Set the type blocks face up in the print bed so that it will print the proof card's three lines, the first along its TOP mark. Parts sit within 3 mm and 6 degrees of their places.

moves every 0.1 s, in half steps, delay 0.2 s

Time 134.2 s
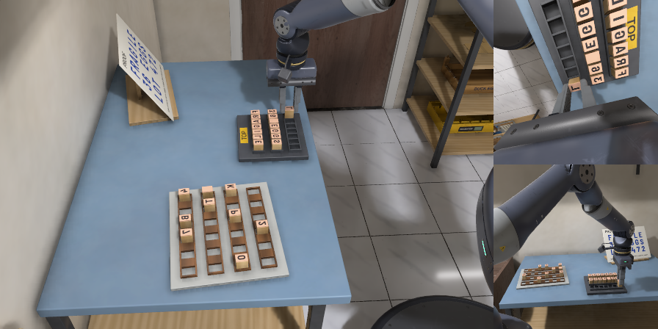C542 R524663485500600500400500496021e572555436

R500500500
hold
hold
R500498500500500500510
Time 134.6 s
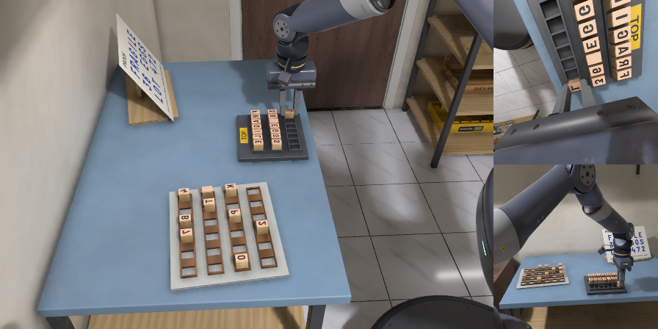C542 R524665485500600500400500495021e572556436

hold
hold
hold
R501490498
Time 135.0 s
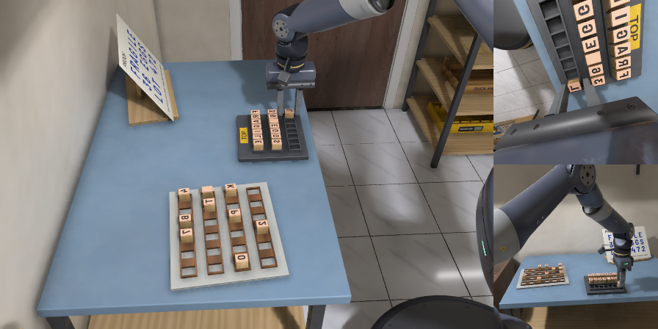C542 R524665485500600500400500495031e571556436

R501474498
R500468488
R495474471
R489482447
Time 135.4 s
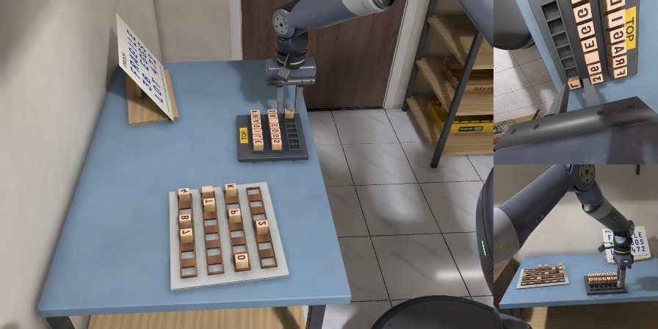C542 R524661484500600500400500496031e572553435

R483484427500498500500
R479486412
R476490405500498500500
R476496401500496500500
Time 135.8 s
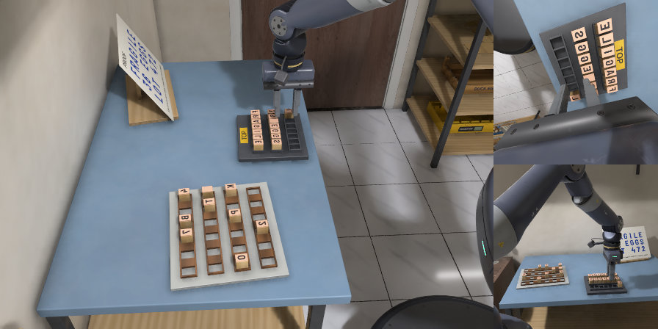C542 R520657469500600500400500495031e570546427

R476498401
R476498401
R476498401499498502500
R476498401
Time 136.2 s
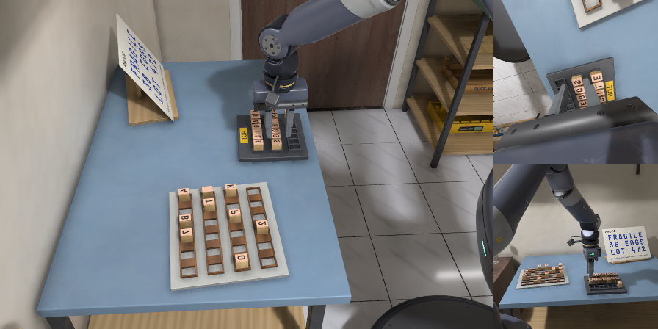C542 R515657450500600501400500493031e568542418

R476498401498498499500
R476498401498498499500
R476498401500496500500
R476498401
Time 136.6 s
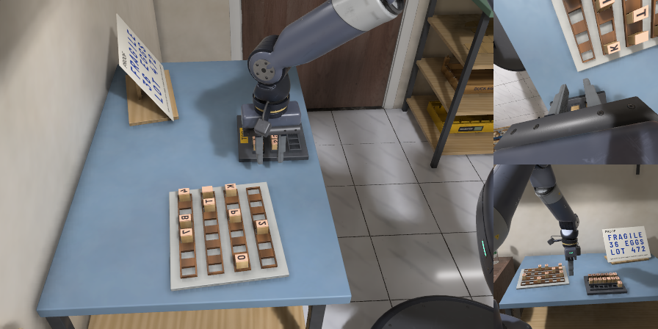C542 R509657429500600500400500491031e564539407

R478498402
R477500404499498502500
R475500403
R476500401500498500500
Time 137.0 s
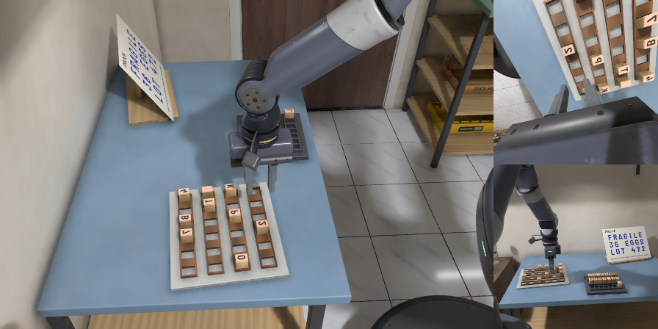C542 R503657404500600501401500489031e561538392

R478502402498498499500
R478508409498496499500
R480512428
R487514446
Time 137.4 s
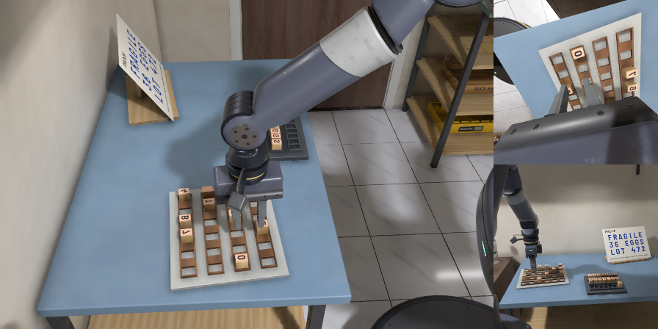C542 R497658383501600500401501488031e557541381

R494514465499500502500
R498510482
hold
hold
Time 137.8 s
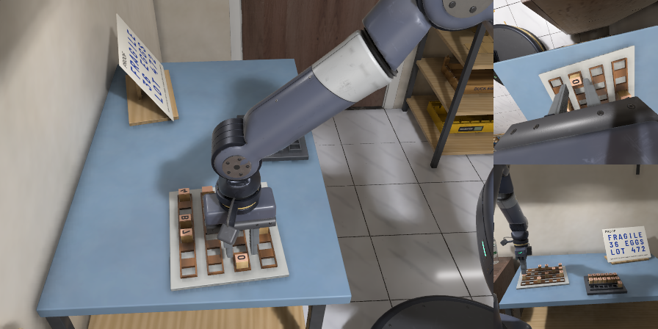C542 R495661374500600500401500487031e555544376

hold
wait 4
R502498504
hold
hold
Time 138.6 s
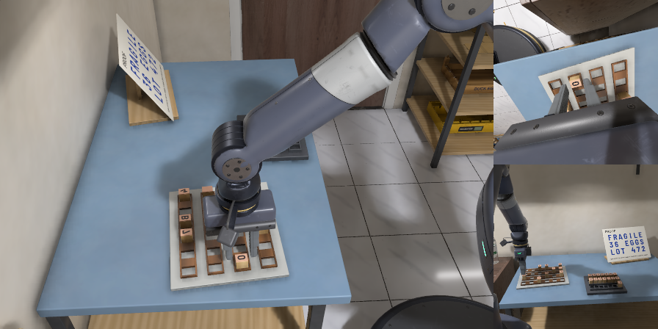C542 R495661374500600500401500487031e555544376

hold
R503510499
R504522501
R504522501500498500500
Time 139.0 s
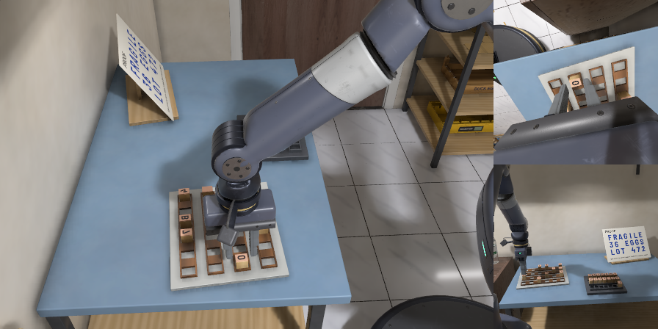C542 R495661375500600500401500487031e555544376

R502516501500498500484
R502510501
hold
hold
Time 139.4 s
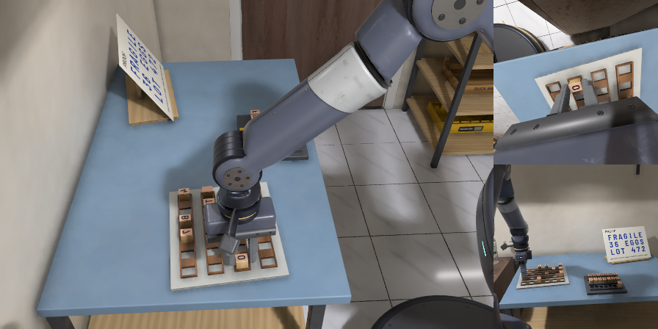C542 R495666374500600500401500486022e553546376

R502488501
R502476501
R502466501500500500490
R504462505
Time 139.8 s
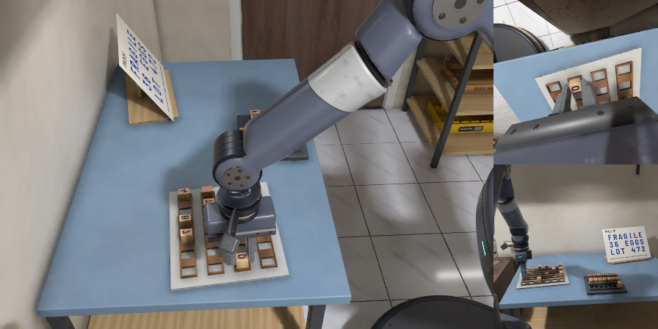C542 R495664374500600500401500486021e554545376

R509466520
R513476542500502500500
R518482567
R526484584500502500500
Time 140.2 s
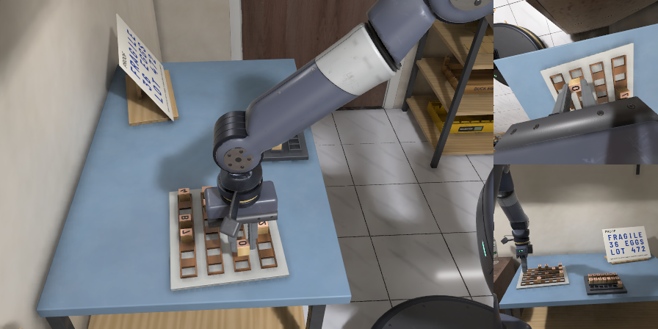C542 R496657379500600500401500487021e557541379

R529488595500502500500
R530492603500504500500
R530496603
R530498603502502501500
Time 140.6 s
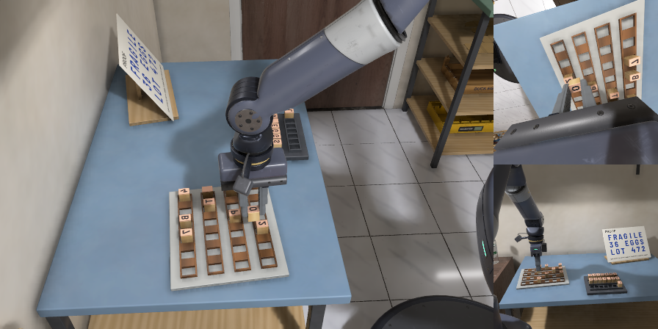C542 R501655396500600500401500488021e560538386

R530498603502502501500
R530498603500504500500
R529498602
R530500603500502500500
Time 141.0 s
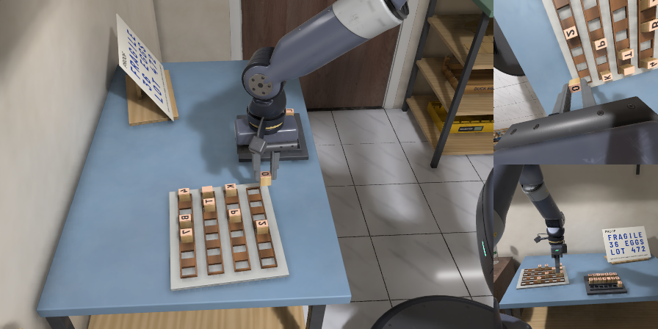C542 R508655419500600500400500490021e564537399

R532500605
R530498603503504499500
R529498602
R530500603500502500500
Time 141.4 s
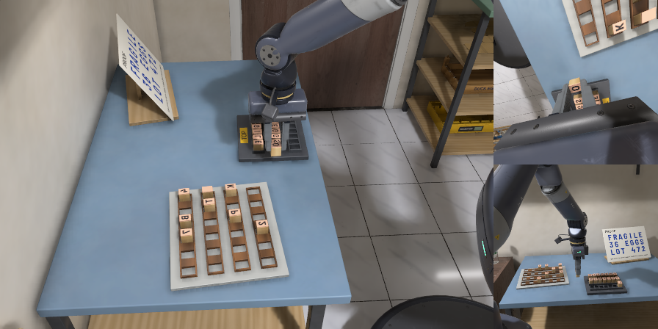C542 R514655442500600500400500492021e567538411

R530500603500502500500
R530502601500504500500
R525504586
R522508569502502501500
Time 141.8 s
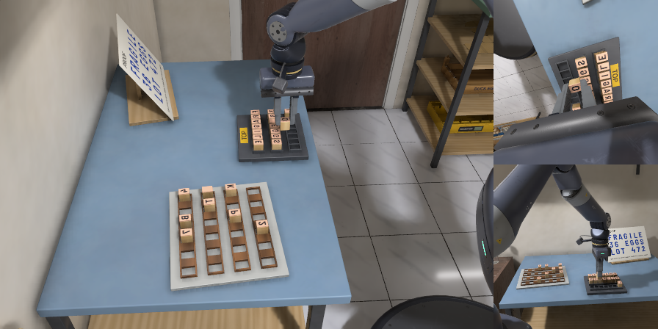C542 R521655467500600500400500495021e572544426

R514508545
R509506527
R504502512
hold
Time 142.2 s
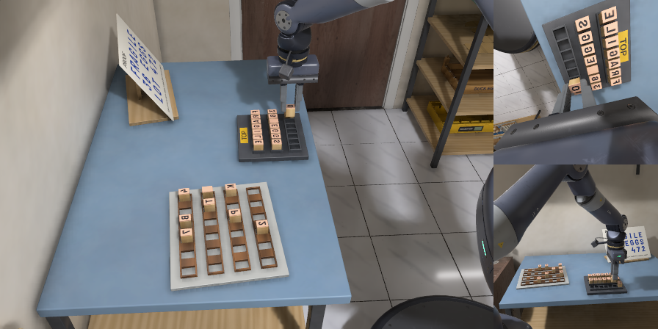C542 R524657478500600500400500496021e573548431

hold
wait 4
R502498497
hold
hold
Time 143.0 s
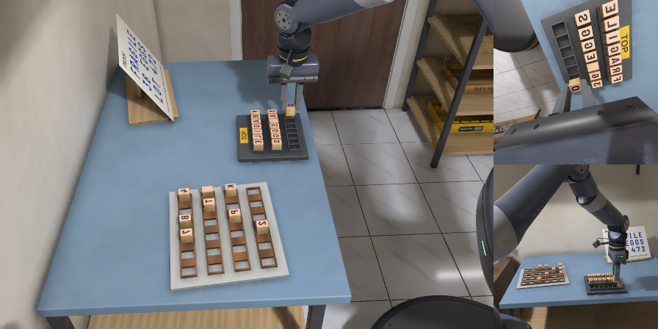C542 R524657479500600500400500496021e573548432

hold
R502510501500502500500
R502520501
R502522501500502500500
R502516501
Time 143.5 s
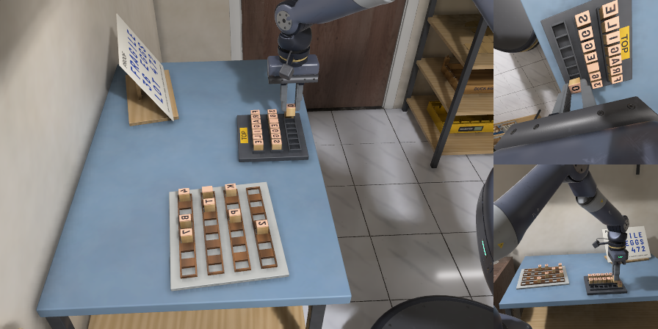C542 R524658479500600500400500496021e573549432

R503514499
R501512498
R501512498
R500510500
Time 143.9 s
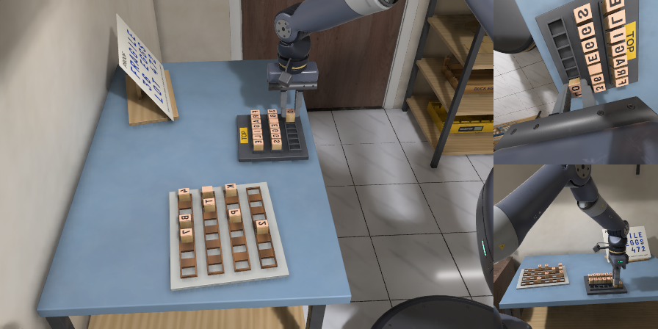C542 R524662479500600500400500497021e572552433

hold
R501500498
hold
hold
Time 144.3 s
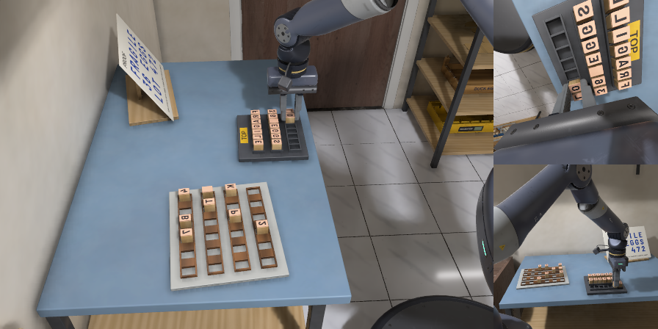C542 R524665479500600500400500497021e571553434

R501500498500500500510
hold
hold
hold
R503488499
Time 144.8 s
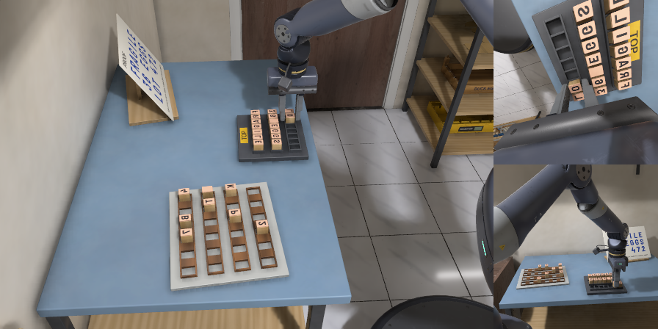C542 R524665479500600500400500497031e571553434

R503474499
R497468491
R484474473
R471482453500498500500
